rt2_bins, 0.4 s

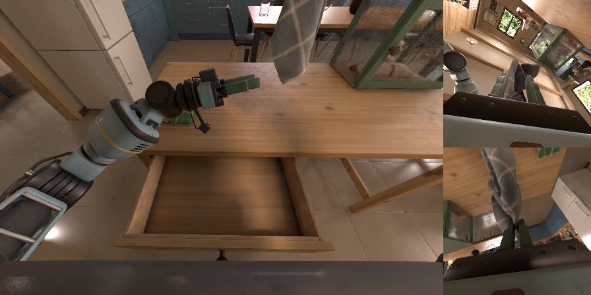R 632 -166 1323, 61 13 -78, -3 99 15, 10. L 555 -69 1013, 12 -98 17, 95 6 -31, 37. Base. Head 0 52. Camera 223 0 1188, 62 0 -79, 0 -100 0

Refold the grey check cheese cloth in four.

0 128 128 132 128 128 128 242 123 118 131 117 134 130 170 128 128 128 128 128
